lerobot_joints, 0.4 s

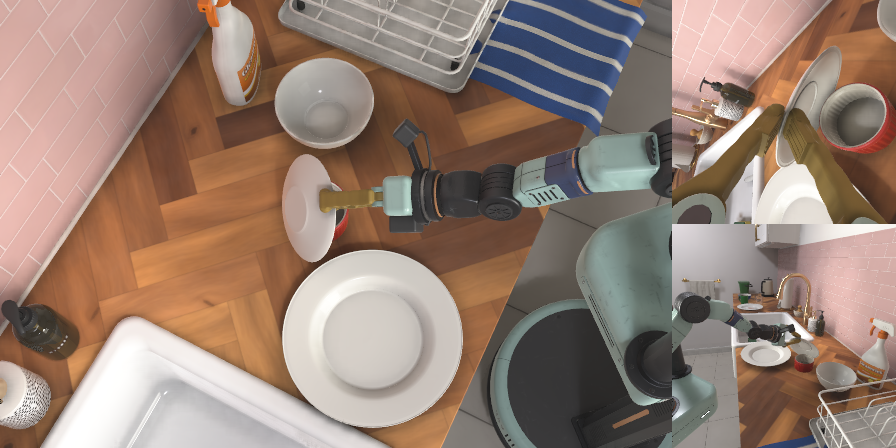R joints -69 31 98 14 -18 -123, 261 484 1053, 40 84 -36, 19 -46 -87, 2. Torso joints 704. Camera -141 561 1992, 36 -7 -93, -30 -95 -5
{"j1.pos": -69.2, "j2.pos": 30.8, "j3.pos": 97.8, "j4.pos": 14.1, "j5.pos": -18.1, "j6.pos": -123.5, "grip.pos": 2, "t1.pos": 704.1}

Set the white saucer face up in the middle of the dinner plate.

{"j1.pos": -72.6, "j2.pos": 24.6, "j3.pos": 96.3, "j4.pos": 33.7, "j5.pos": -10.4, "j6.pos": -115.8, "grip.pos": 0, "t1.pos": 704.1}
